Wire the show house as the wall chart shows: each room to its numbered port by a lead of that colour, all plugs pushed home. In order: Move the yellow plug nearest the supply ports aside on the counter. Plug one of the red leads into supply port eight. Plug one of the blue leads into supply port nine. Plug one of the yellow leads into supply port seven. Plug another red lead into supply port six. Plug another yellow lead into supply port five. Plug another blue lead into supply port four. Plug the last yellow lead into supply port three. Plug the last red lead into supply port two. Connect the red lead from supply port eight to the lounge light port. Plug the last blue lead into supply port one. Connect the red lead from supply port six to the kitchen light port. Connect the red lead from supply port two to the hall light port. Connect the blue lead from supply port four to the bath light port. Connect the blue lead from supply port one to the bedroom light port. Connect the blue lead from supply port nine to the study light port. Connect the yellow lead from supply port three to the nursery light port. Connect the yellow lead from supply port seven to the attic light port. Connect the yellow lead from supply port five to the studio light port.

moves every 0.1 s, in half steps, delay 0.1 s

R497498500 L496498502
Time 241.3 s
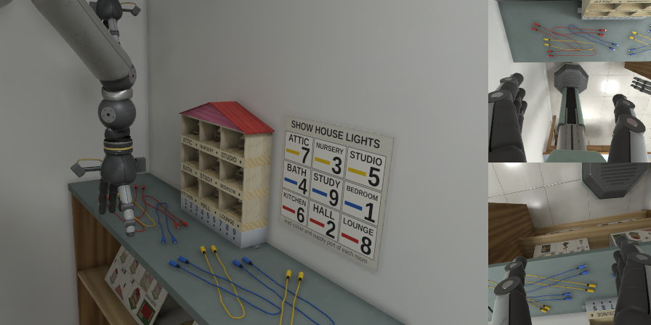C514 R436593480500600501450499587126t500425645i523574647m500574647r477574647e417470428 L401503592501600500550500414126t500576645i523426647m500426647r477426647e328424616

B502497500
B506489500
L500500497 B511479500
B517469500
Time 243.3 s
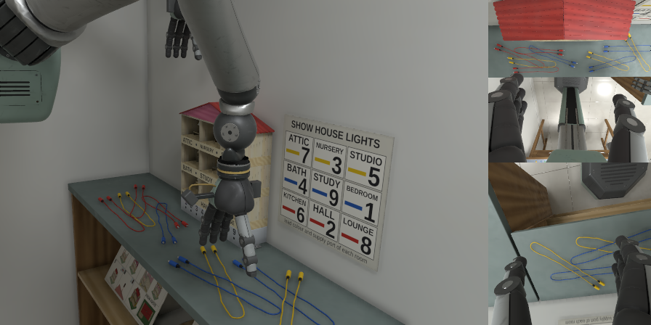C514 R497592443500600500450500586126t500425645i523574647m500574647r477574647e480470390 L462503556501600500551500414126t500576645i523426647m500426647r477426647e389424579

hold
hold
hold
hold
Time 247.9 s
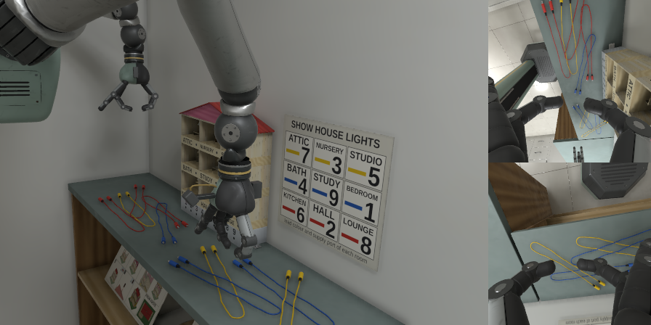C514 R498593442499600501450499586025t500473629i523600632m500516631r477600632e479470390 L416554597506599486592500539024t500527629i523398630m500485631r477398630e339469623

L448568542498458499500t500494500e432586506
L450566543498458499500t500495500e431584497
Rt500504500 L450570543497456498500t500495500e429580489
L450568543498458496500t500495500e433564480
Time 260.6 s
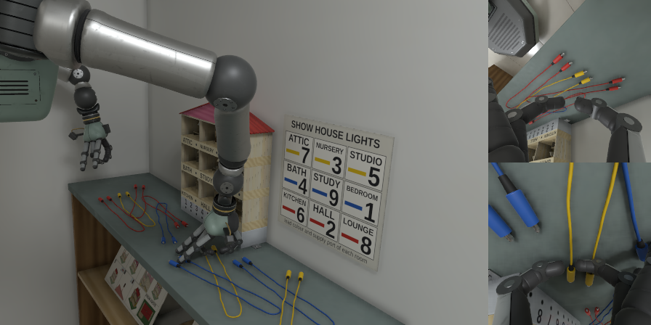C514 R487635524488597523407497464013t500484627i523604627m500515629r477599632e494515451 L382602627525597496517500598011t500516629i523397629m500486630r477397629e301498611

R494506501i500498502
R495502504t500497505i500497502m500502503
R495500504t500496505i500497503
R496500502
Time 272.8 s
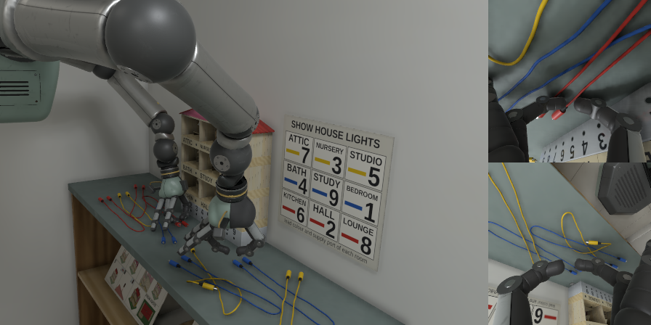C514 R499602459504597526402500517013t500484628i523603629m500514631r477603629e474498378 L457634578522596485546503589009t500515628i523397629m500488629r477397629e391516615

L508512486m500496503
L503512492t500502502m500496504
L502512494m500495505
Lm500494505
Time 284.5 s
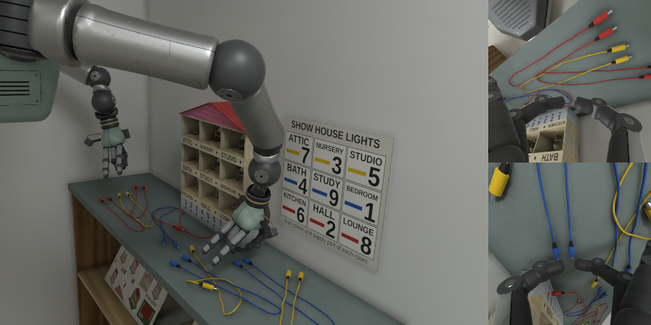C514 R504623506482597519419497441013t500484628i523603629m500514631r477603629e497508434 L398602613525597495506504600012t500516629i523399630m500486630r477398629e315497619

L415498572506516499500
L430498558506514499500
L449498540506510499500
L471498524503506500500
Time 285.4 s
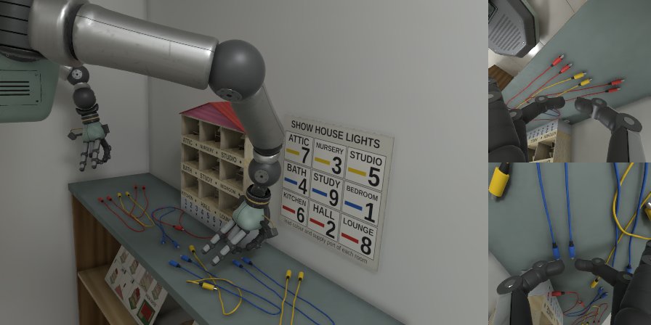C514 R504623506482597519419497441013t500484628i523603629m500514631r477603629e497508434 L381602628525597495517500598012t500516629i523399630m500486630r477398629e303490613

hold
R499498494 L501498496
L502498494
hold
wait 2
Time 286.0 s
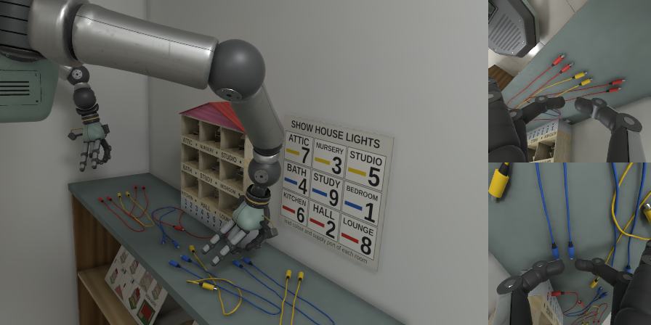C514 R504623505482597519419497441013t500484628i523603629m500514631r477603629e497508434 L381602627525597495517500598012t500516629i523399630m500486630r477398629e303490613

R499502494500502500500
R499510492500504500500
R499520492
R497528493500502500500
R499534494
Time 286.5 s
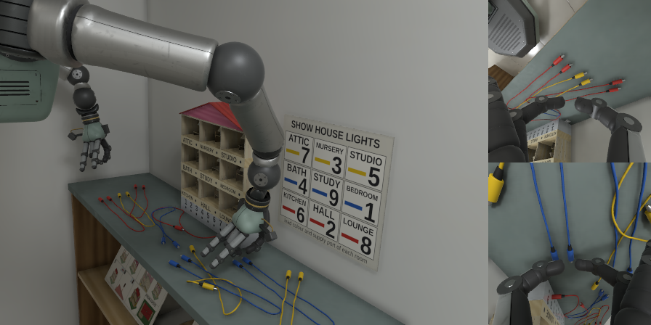C514 R504627504483597520418497443013t500484628i523603629m500514631r477603629e496511434 L381602627525597495517500598012t500516629i523399630m500486630r477398629e303490613

R500536497
R500532497
R500522497
R498510499
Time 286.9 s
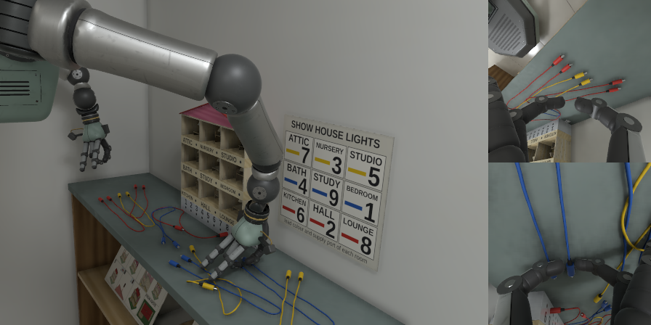C514 R504634504483597519418497443013t500484628i523603629m500514631r477603629e495515437 L381602627525597495517500598012t500516629i523399630m500486630r477398629e303490613

R496504499t500500501
R494506501
R492506504
Ri500499501
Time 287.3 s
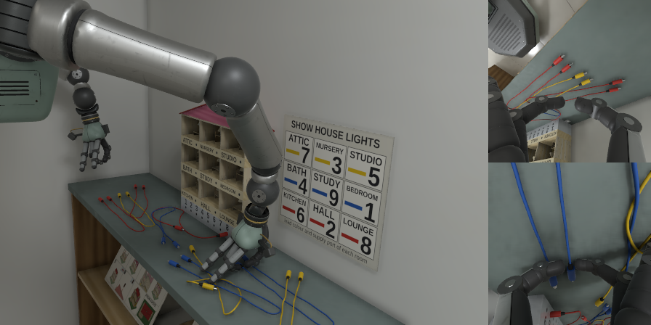C514 R504635505483597520418497443012t500485628i523604628m500514631r477603629e495516437 L381602627525597495517500598012t500516629i523399630m500486630r477398629e304490613

R496506502t500499502
Ri500498502
Rt500498502i500497502m500499500
hold
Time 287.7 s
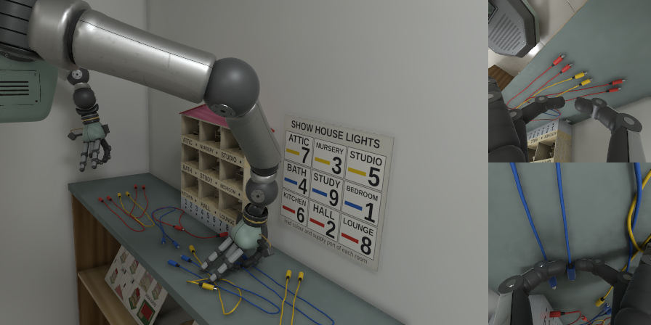C514 R504635505483597520418497443011t500486628i523604628m500514631r477603629e495516437 L381602627525597495517500598012t500516629i523399630m500486630r477398629e304490613

Ri500497502
Rt500497503i500497502
hold
Rt500496503i500498502
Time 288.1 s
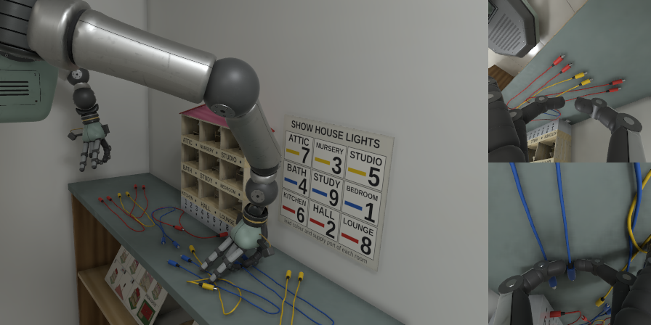C514 R504635505483597520418497444010t500486628i523602629m500514631r477603629e495516437 L381602627525597495517500598012t500516629i523399630m500486630r477398629e304491613

Ri500497503
hold
Rt500496503i500496503
R498504499t500501501i500499501m500497500
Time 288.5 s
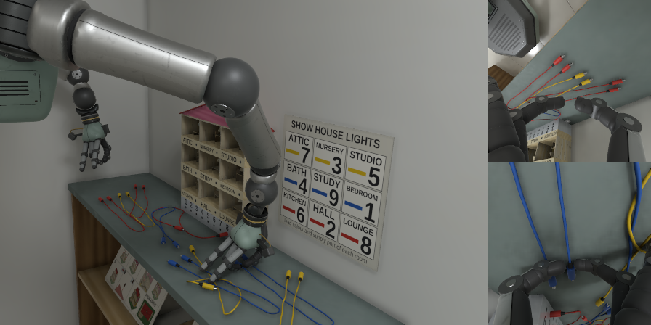C514 R504635505483597520418497444011t500485629i523602629m500514631r477603629e495516437 L381602627525597495517500598012t500516629i523399630m500486630r477398629e304491613

Rt500504501i500501500m500495500
Rt500505500m500495500
Rm500495500
Rt500499500m500499499
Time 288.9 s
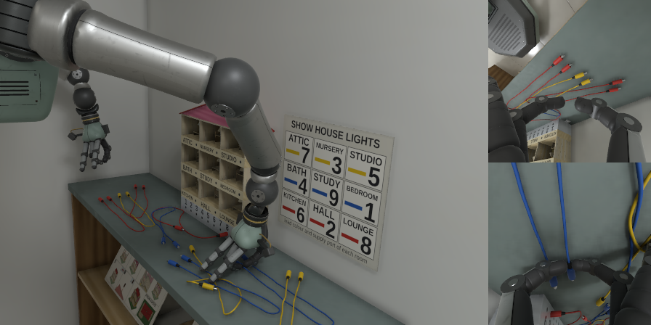C514 R504635505483597520418497444003t500489628i523603628m500510631r477603629e495516437 L381602627525597495517500598012t500516629i523399630m500486630r477398629e304490613

Rt500501499i500498502m500496498r500499501
Rt500502499i500495505m500494497r500495504
R497502498i500493506r500493506
R497500498i500493506r500494505
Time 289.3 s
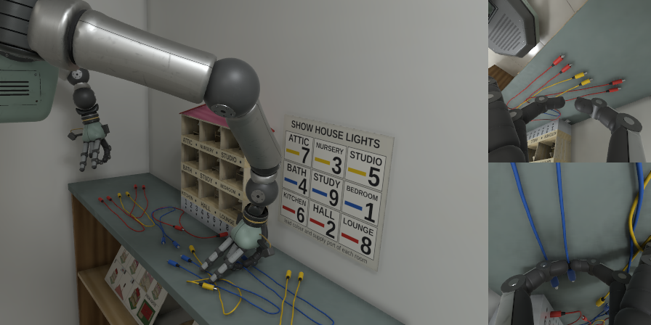C514 R504635505483597520418497443002t500489628i523603629m500508630r477600632e495516437 L381602627525597495517500598012t500516629i523399630m500486630r477398629e303490613

R497496498t500503499r500494505
R498490499i500494505r500494504
R498482499500500500500i500494505r500496503
R498478499i500494505
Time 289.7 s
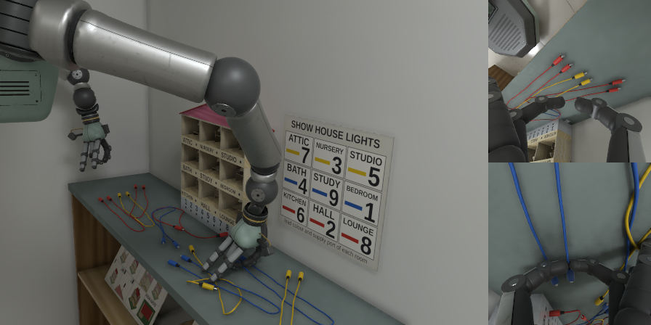C514 R503634505482597519418496443001t500489628i523597634m500508630r477592638e496515437 L381602627525597495517500598012t500516629i523399630m500486630r477398629e303490613

R500482497i500494504r500497502
R500488497i500496503r500498501
hold
Ri500497502r500498501
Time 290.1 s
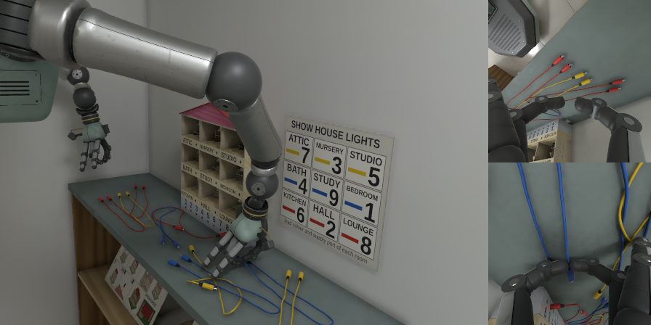C514 R503630505482597519418496443001t500489628i523592638m500508630r477589640e496513436 L381602627525597495517500598012t500516629i523399630m500486630r477398629e303490613

Ri500499500r500497502
hold
R500496497502500501500i500499500r500497501
R500488497508500506500i500496502m500496498r500499500
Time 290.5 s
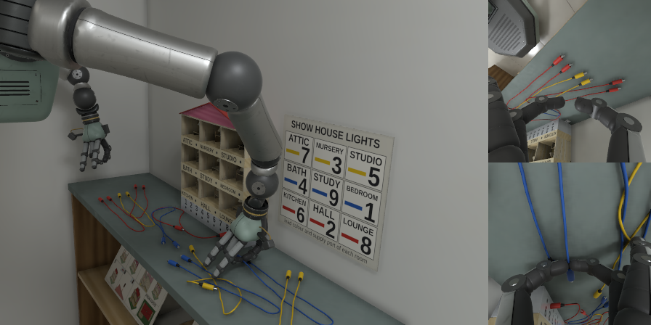C514 R503630505482597519418496443001t500489628i523590639m500508630r477587641e496513436 L381602627525597495517500598012t500516629i523399630m500486630r477398629e303490613

R500476497517504510500i500495503
R494464498524512517500t500502499i500497502r500500499
R489460505528522520500i500499500e492498438
R481466513523538516500i500501499r500501500
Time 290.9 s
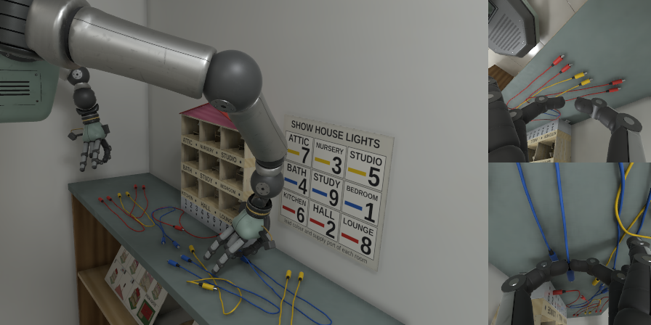C514 R503624506475591533415496448001t500489628i523585641m500508630r477585641e495512425 L381602627525597495517500598012t500516629i523399630m500486630r477398629e303490613

R471478524514554512500i500502499r500502499
R465490532503564510500
R463498535496570509500
R462500539494572508500
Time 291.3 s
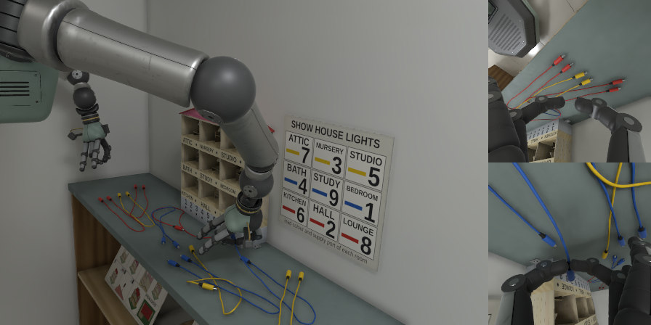C514 R497620512486586548401490488001t500489628i523587640m500508630r477587640e492517415 L381602627525597495517500598012t500516629i523399630m500486630r477398629e303491613

R462498539497572508500e495526511
R462498537499572509500i500501499r500502500
R460502535500572510500
R465502536500570510500
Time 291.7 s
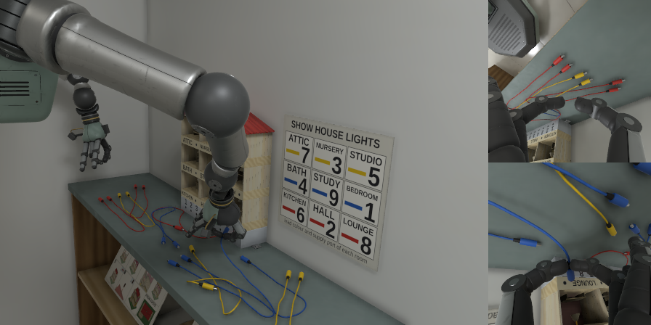C514 R489620521507587548411484542001t500489629i523588640m500508630r477589640e490524419 L381602627525597495517500598012t500516629i523399630m500486630r477398629e303491613

R468510534501564508500r500501499
R478526528501548506500r500503498
R488538521501532506500r500503498
R504540515496516509500r500501499
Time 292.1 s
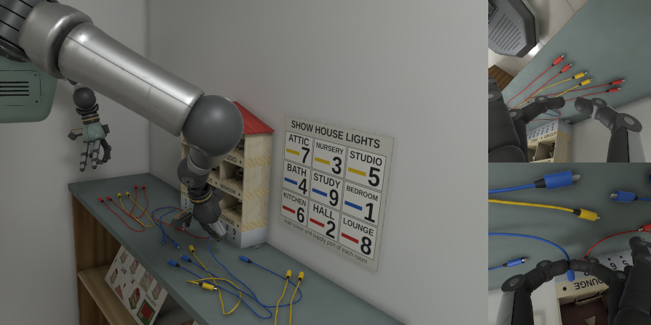C514 R483625529520588542438478575001t500489629i523588639m500508630r477591639e488534428 L381602627525597495517500598012t500516629i523399630m500486630r477398629e303491613

R515534510490502515500r500501499e501504547
R521522512483494524500 Le499506502
R519508511480492528500r500499501
R513500506481494523500
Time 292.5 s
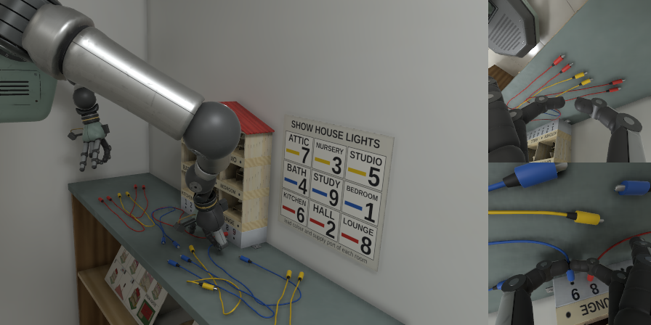C514 R486632532508594533442477578001t500489629i523588639m500508630r477592638e488533440 L381602627525597495517500598012t500516629i523399630m500486630r477398629e303491613

R506498502488496514500
R500498497495498507500r500501499
hold
hold
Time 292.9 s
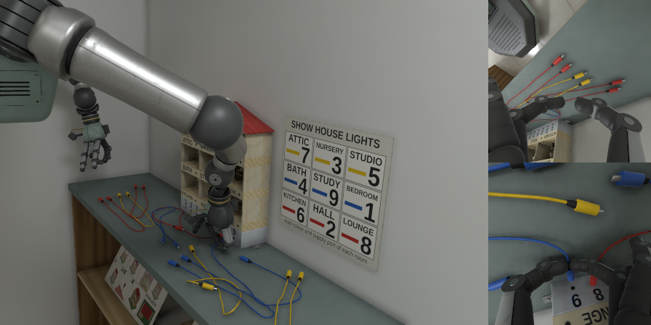C514 R487632532499596526442478578001t500489629i523588639m500508630r477591639e489532444 L381602627525597495517500598012t500516629i523399630m500486630r477398629e303491613

Rr500499500
hold
Rr500497502
R500498500
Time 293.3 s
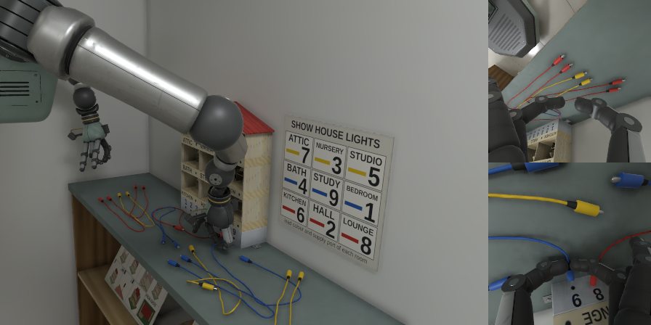C514 R487632532499596526442478578001t500489629i523588639m500508630r477590638e489532444 L381602627525597495517500598012t500516629i523399630m500486630r477398629e303491613

hold
hold
R501496498
R503494500
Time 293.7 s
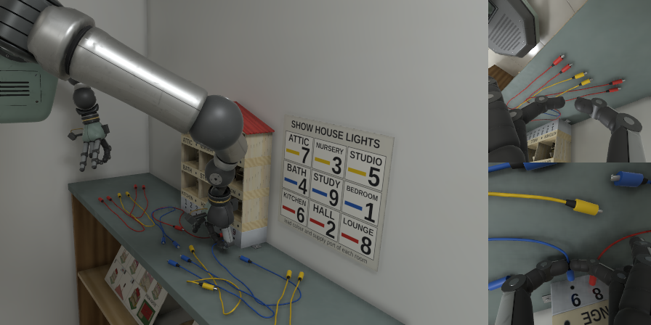C514 R487631533499596526442478578001t500489629i523588639m500508630r477589640e489532445 L381602627525597495517500598012t500516629i523399630m500486630r477398629e303491613

R506492502
R508494503
R509498504
R509500504
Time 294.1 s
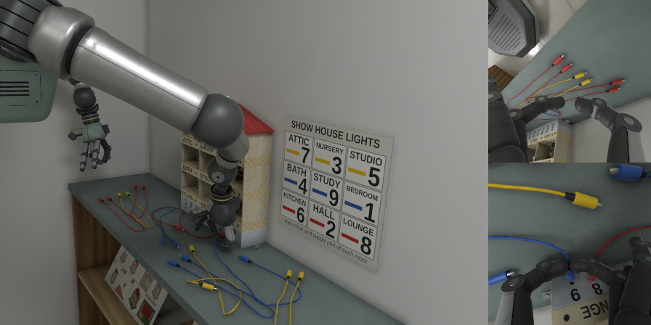C514 R489631534499596526442478578001t500489629i523588639m500508630r477589640e489532446 L381602627525597495517500598012t500516629i523399630m500486630r477398629e303491613

R508500503
R504500501
R503500500
hold
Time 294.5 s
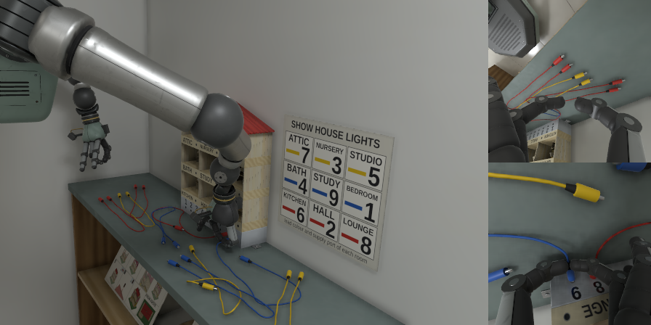C514 R490631534499596526442478578001t500489628i523588639m500508631r477589640e489532446 L381602627525597495517500598012t500516629i523399630m500486630r477398629e303491613

hold
R502498501t500503499m500495497
R503500502i500497502m500494496r500497501
R504500501501502498500i500494503r500496502
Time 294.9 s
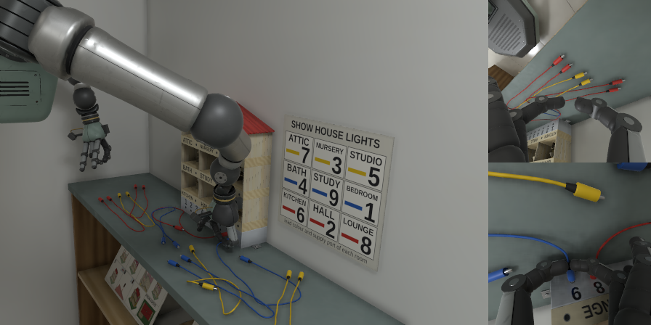C514 R490631535498596526441478578001t500489629i523588640m500508631r477588640e489532447 L381602627525597495517500598012t500516629i523399630m500486630r477398629e303491613

R502498501503502495500t500504498i500493504r500494503
R503496502506500492500i500494503r500493503
R502496504510500490500i500495503r500494503
R505494506509500491500
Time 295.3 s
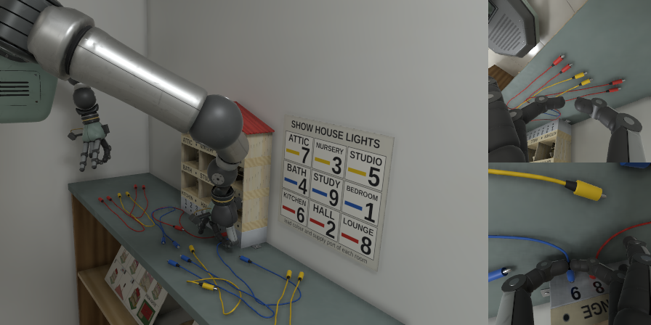C514 R490632535503595530441478577001t500489629i523580644m500508631r477580644e489533444 L381602627525597495517500598012t500516629i523399630m500486630r477398629e303491613

R511492508505500493500
R516492512
R517490514
R520490514
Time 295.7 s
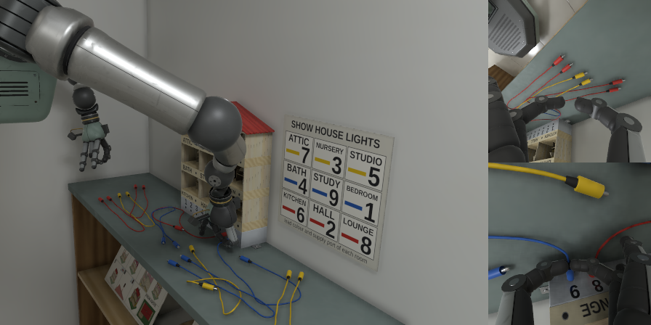C514 R491631536505595531440478577001t500489629i523579645m500508631r477579644e489533444 L381602627525597495517500598012t500516629i523399630m500486630r477398629e303491613

R516490512
hold
hold
R511494505
R506496502
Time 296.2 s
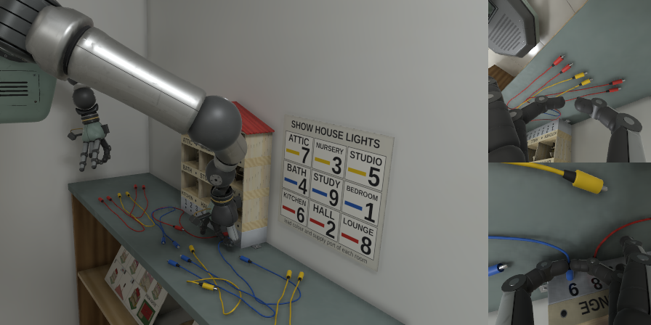C514 R492631536505595531440478577001t500489629i523579645m500508630r477579644e488533444 L381602627525597495517500598012t500516629i523399630m500486630r477398629e303491613

R501496498500500500500
R498498496i500499500m500494497r500499500 L501498496
R496500495t500502499i500506497m500497498r500505497 L506498487500496500500
R495498494t500498500i500514492m500502499r500517491 L516498474500490500500
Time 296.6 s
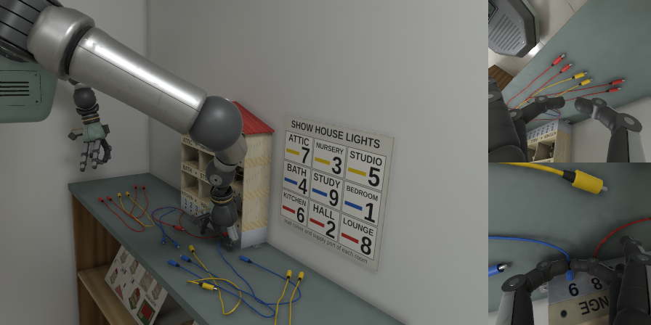C514 R492631536505595531440478577001t500489629i523578645m500508631r477578645e489533444 L382602627525597495517500599012t500516629i523399630m500486630r477398629e303491613

R493496493t500495500i500518489m500506500r500518490 L535498454500480500500
R493494493i500515490r500516489 L552496434500470500500
R490488490i500512491 L567496415500462500500
R486482488i500508494r500506494 L577498405500456500500
